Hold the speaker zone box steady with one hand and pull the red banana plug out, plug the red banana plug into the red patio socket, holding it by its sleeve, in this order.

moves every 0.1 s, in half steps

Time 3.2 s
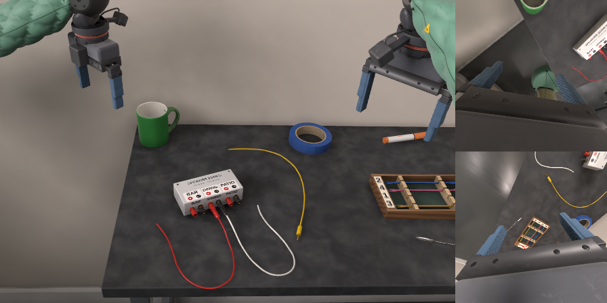C537 R573599403500600500425500566110e592597290 L436622452500600500575500434110e323621442

R500498496 L500496496
R491506504497502503500e491494515 L510500489501494497500
R477520517493504510500e484478523 L526506475499486494490e508490503
R461538534490508516500e476464533 L543514460499478487500e511488504
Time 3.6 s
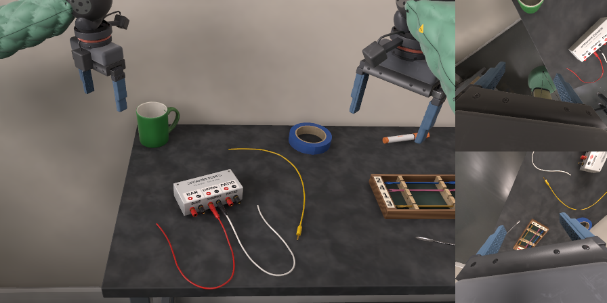C537 R570603406496600496426499568110e591595291 L440624449503600500579498439100e324620442

R449550543485510520495e467460544 L556518450499472483486e517498508
R441558549484512523500e460460556 L564524444498466481500e526508512
R441558549484512523500e457466560 L566526443496466482486e528512513
R440558547482512524500e458488566 L568528442496466482500e530512513
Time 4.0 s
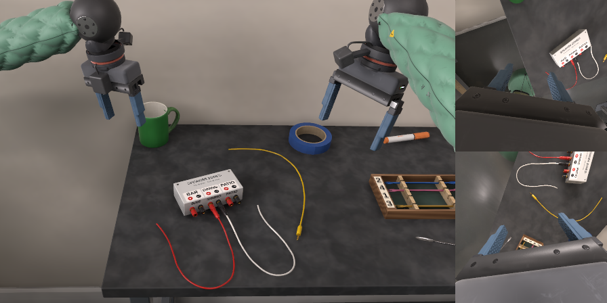C537 R558615417479597485433497574105e584586299 L453629438515599500590486459072e327620443

R441558545483510525495e463524577 L567526445498466481485
R441560545485512525500 L567528445497466479500
R440562546484512523497 L567530445497466479486
R438560546482512524500 L566532447497464479500
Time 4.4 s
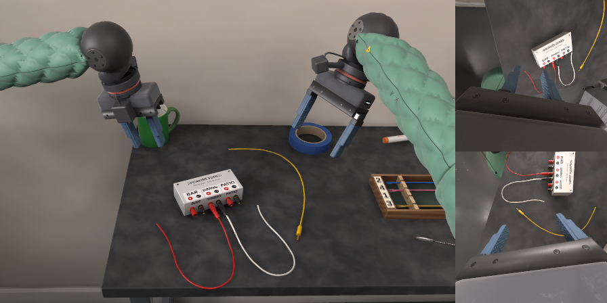C537 R547626426463590477439495579097e578592312 L465635429527596503595474480043e333622446

R437560545482512524497 L565532450498464481486
R437562540484512523500e461568573 L566536452498466481500
R440562537484510523500e460566565 L565538455498468481490
R437564536483512525500 L563542455497466479500
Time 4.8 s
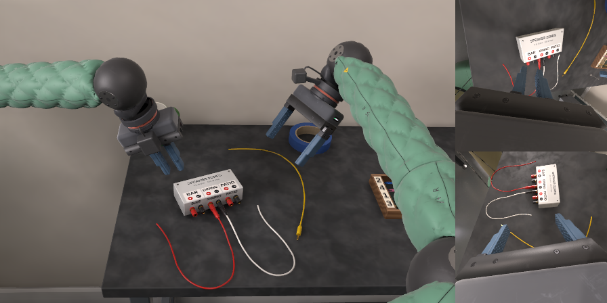C537 R534640435447579470446496584094e572604325 L479643420538592510592462504019e342625449

R436564534483512525500 L563546460498466481500
R437568525484512523500 L559552470498466481500e552530511
R436568519484512523497 L557558476498466481500e551538510
R444560508485510520500 L544552486499470483500e540542506
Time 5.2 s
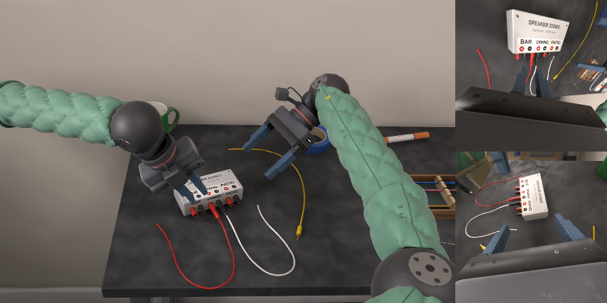C537 R519656442430563466455499589091e567619333 L493656413547586519581449530019e353631451

R458544500490508516500 L530544493499478487500e523538502
R475524494495504509500 L516526497500488491500
R489506494 L505508497
R496502495 L501502497
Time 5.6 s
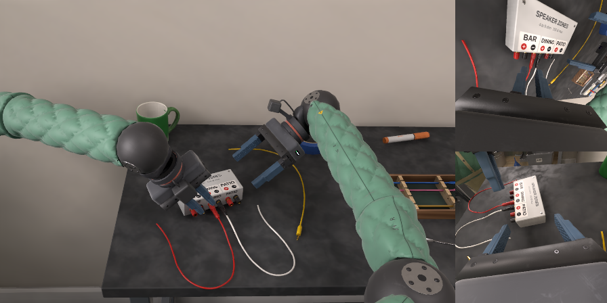C537 R515661442426557465457500590091e566625334 L495661413550584523576445536019e356636452

hold
hold
hold
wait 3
R500494496 L500494496
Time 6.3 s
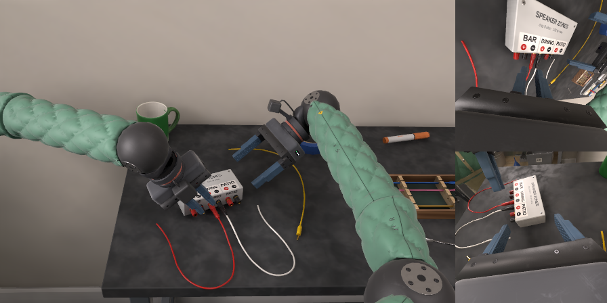C537 R515661442426557465457500590091e566626334 L496661413550584523576445536019e356636452

R499494494
R499494494 L500494496
R500496496
hold
hold
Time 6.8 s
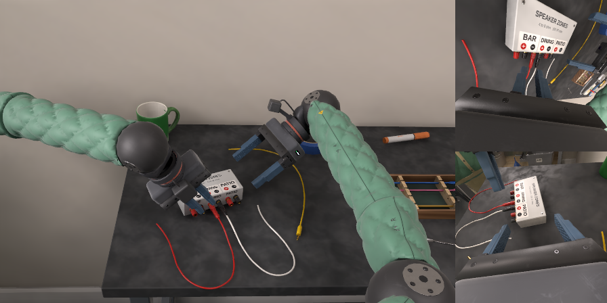C537 R515661442426557465457500590091e567625334 L496661413550584523576445536019e356636452

R492502493 L506506499
R483508486 L512514501501498502500
R475516483 L515522504
R473518484498500501500 L515524504
